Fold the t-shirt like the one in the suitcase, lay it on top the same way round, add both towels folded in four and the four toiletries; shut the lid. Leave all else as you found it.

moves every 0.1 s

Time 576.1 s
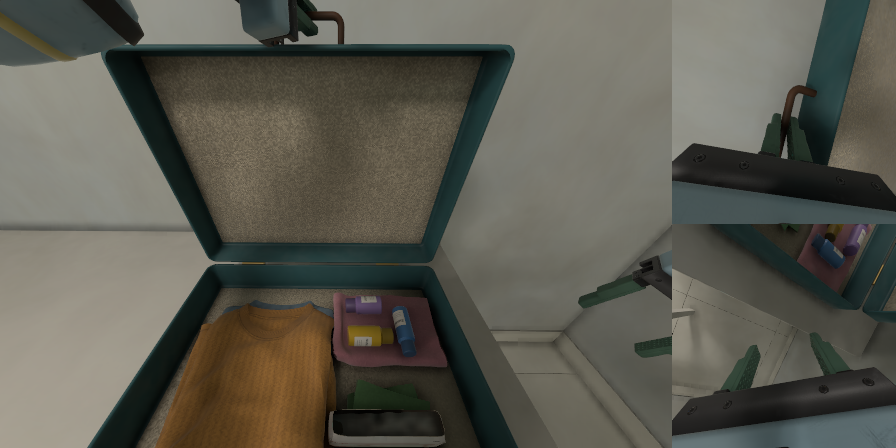C536 R603580294470592524440462570070e648550212 L491484358536525590501596473011e411504275 E500534

L502500488500501499500e494497495
L502500493
hold
hold
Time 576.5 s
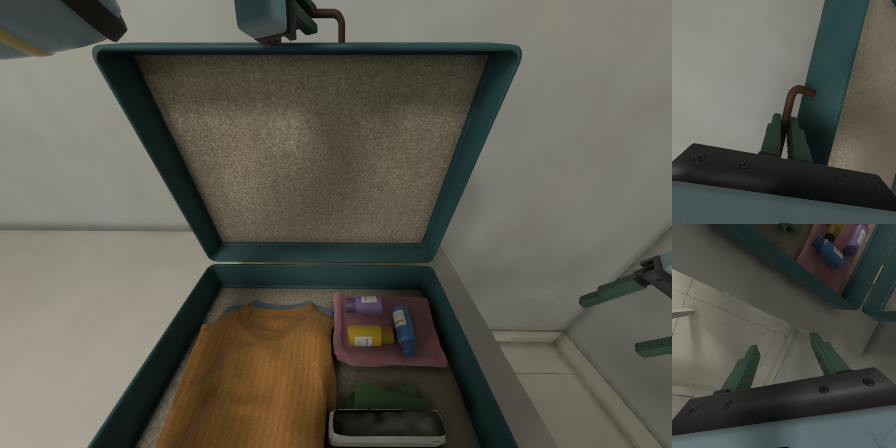C536 R603579294470592524440462570070e648550212 L491484355537524590501596473011e409503273 E500534

hold
L501500498500501499500
L501500494500502499500
L501501488499502499500
L501501483499502499500
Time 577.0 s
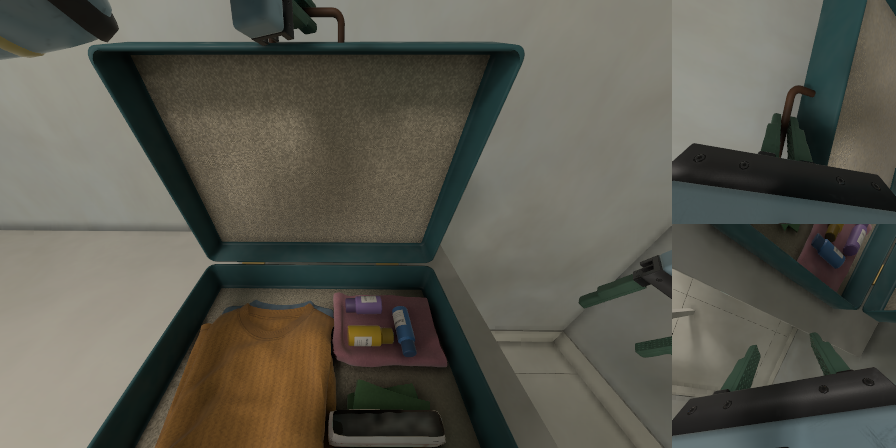C536 R603579294470592524440462570070e648550212 L491484352538525589501596473011e407503273 E500534

L501501480499503499500
L501502480
L501502480499503498500
L502502480500503498500
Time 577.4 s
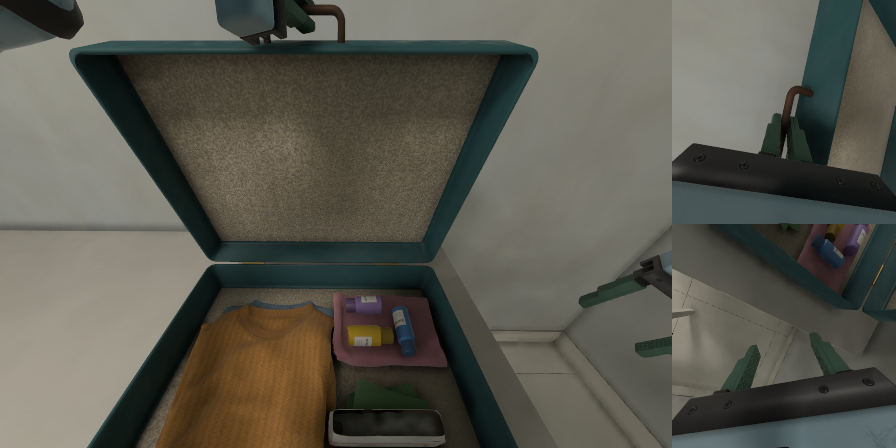C536 R603579294470592524440462570070e648550212 L492485344541525588500596472010e403504271 E500534

L502502480500503498500
L502503480500503498500
L502503480499503498500
L502503480499503498500
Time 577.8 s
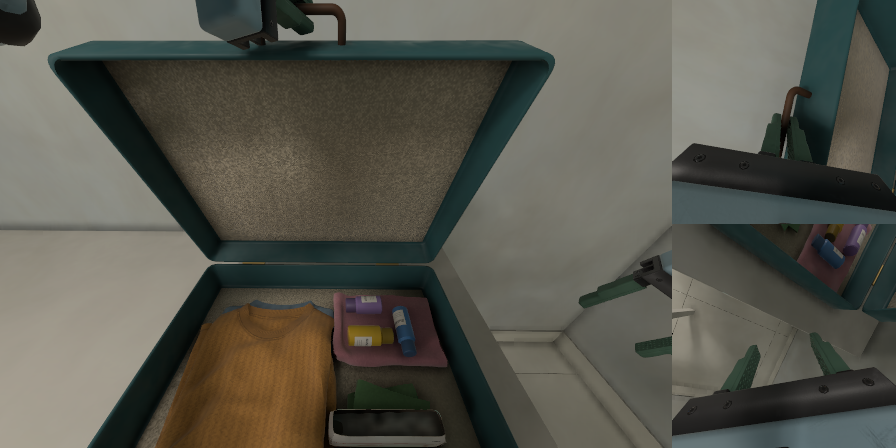C536 R603579294470592524440462570070e648550212 L492486336544524586500596473011e400504269 E500534

L502503480500503498500
L502503481500504498500
L502504481
L502504480500503499500
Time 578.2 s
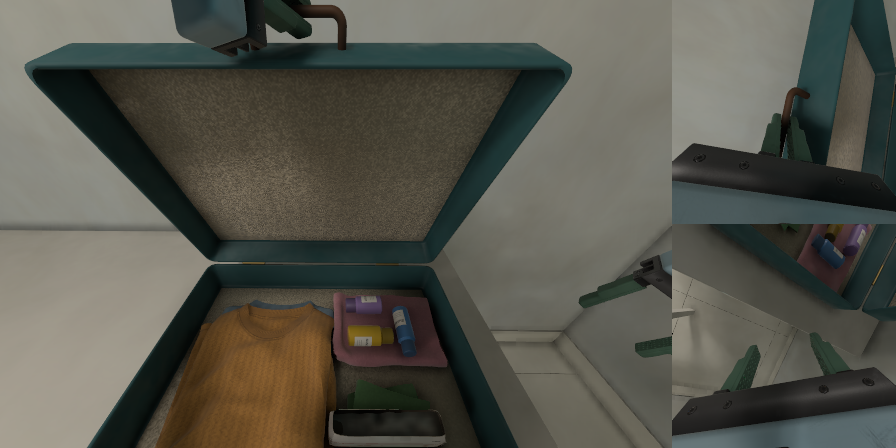C536 R603579294470592524440462570070e648550212 L492488327548524584500596472011e396505267 E500534

L502504482500503499500
L502503486500503498500
L502501491
hold
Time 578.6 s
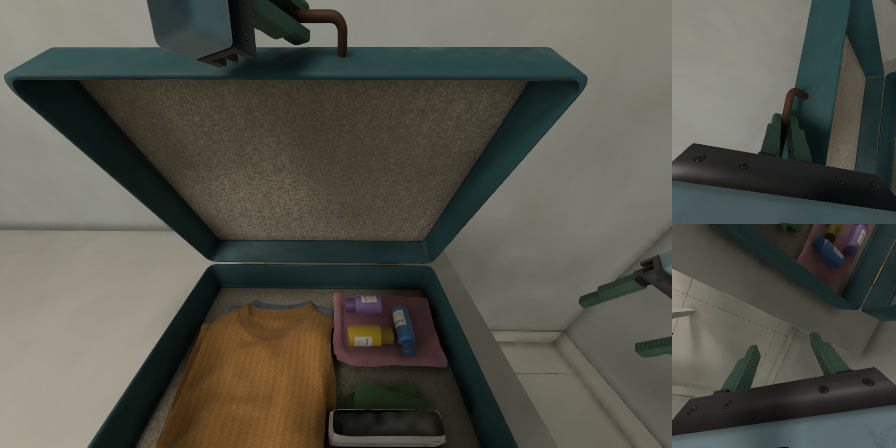C536 R603579294470592524440462570070e648550212 L492490321551524583500596473010e394506266 E500534

hold
L502499500
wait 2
L502499501 B499500500
L502499502 B498500500
L502499503 B497500500
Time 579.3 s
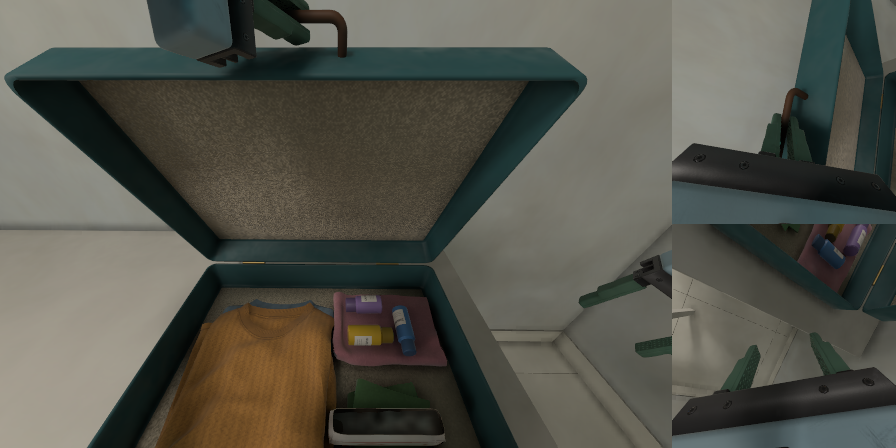C536 R603579294470592524440462570070e648550212 L492490321551524583500596472010e394506266 E500534

L502499504 B497500500
L502499505 B496500500
L502499506 B495500500
L502499507 B493500500
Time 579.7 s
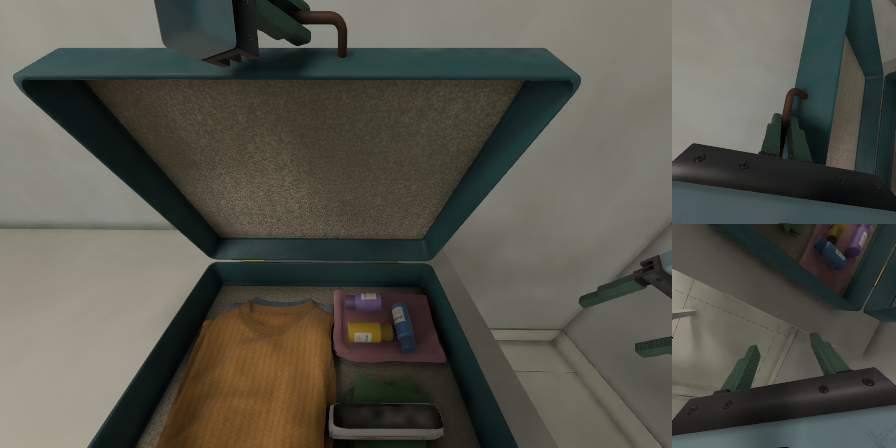C536 R603579294470592524439462570070e648550212 L492490323551524583500596472010e394507267 E500534

L502499507 B493500500
L502499508 B492500500
L502499509 B491500500
L502499510 B490500500
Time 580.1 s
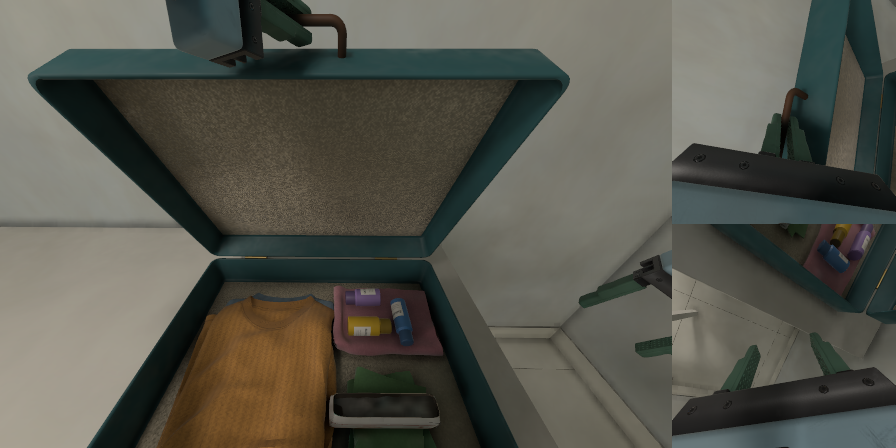C536 R603579294470592524439462570070e648550212 L492490327551524583500596472010e395508268 E500534

L502499510e504499502 B490500500
L502499511 B489500500
L502499512 B489500500
L502499513 B488500500
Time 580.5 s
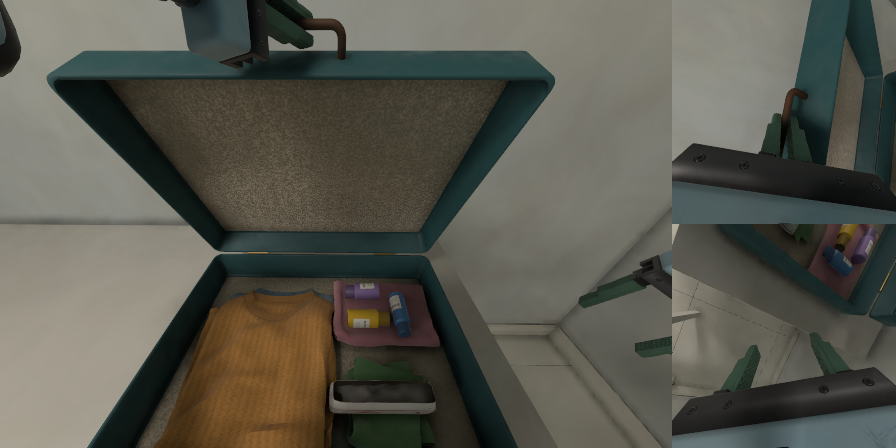C536 R603579294470592524439462570070e648550213 L492490332551524583500596472010e396508270 E500534

L502499514 B487500500
L502499514 B486500500
L502499515 B486500500
L502499515 B485500500
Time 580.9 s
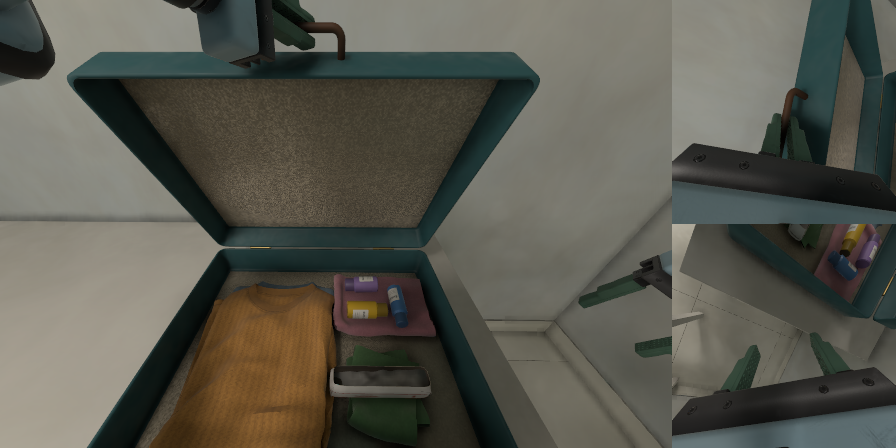C536 R603579294470592524439462570070e648550213 L492490338551524583500596472010e397509272 E500534

L502499516 B485500500
L502499516 B484500500
L502499516e506500504 B484500500
L502499517e507499504 B484500500
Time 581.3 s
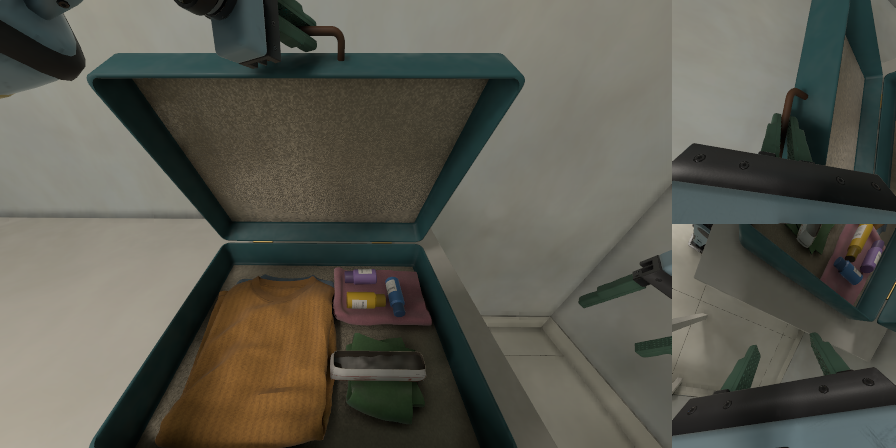C536 R603579294470592524440462570070e648550212 L492490344551524583500596472010e399510273 E500534

L502499517 B483500500
L502499517 B483500500
L503500517 B483500500
L503499518 B483501500
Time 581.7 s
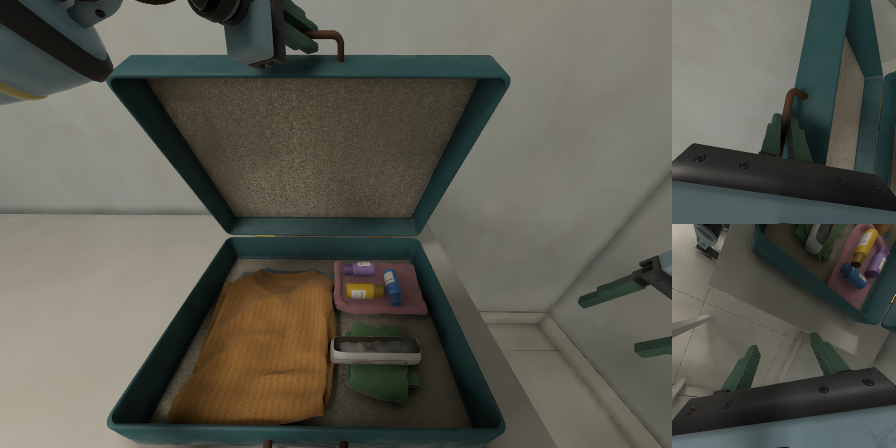C536 R603580294470592524439462570070e649550213 L492490352551524583500596472010e402511276 E500534

L503499518 B482501500
L502500518 B482500500
L502500518 B483500500
L502499518 B483500500
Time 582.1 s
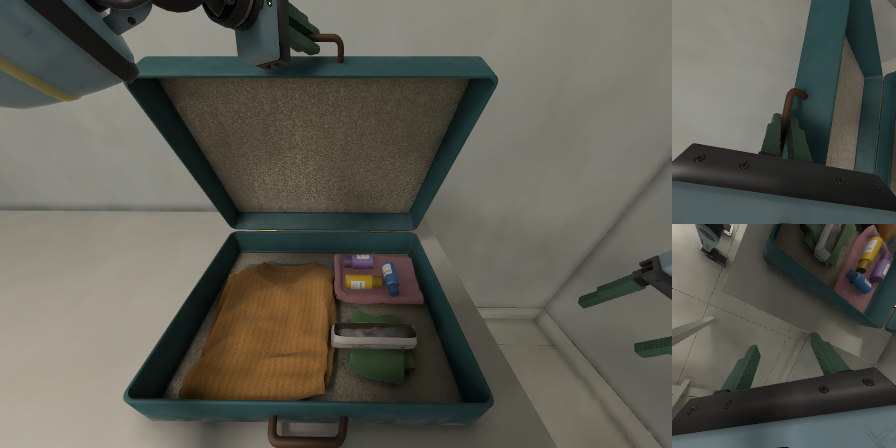C536 R603580294470592524440462570070e648550213 L492490360551524583500596472010e406512278 E500534

L502499518 B483500500
L502500518 B482500500
L502500518 B482500500
L502500517e511498504 B483500500
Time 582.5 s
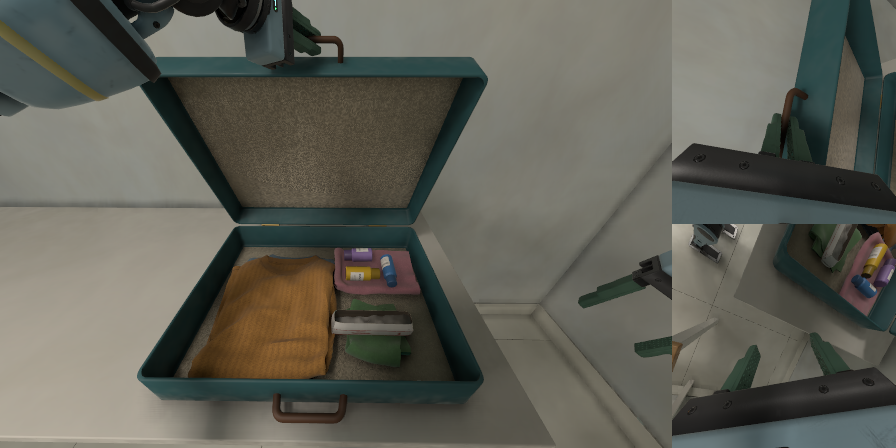C536 R603580294470592524439462570070e648550213 L492490367551524582500596472010e410513281 E500534

L502500517 B484500501
L502500517 B484500501
L501500517 B484500500
L501500516 B484500500
